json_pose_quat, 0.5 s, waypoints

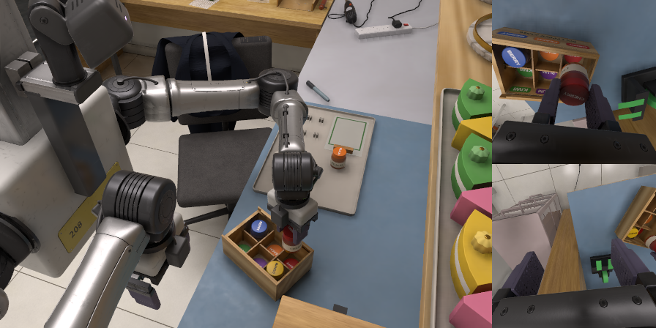R 340 -130 303, 0 0 -100, 0 100 0, 94. L 490 122 149, 6 -3 -100, 89 -45 7, 37. Camera 592 -395 877, -26 66 -71, 94 34 -3
{"right": {"position": [0.340, -0.130, 0.303], "rotation": [0.000, 0.000, -1.000, 0.000], "gripper": 0.094}, "left": {"position": [0.490, 0.122, 0.149], "rotation": [0.030, 0.851, 0.524, 0.016], "gripper": 0.037}}

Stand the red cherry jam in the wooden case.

{"right": {"position": [0.341, -0.130, 0.304]}, "left": {"position": [0.493, 0.120, 0.092], "gripper": 0.026}}
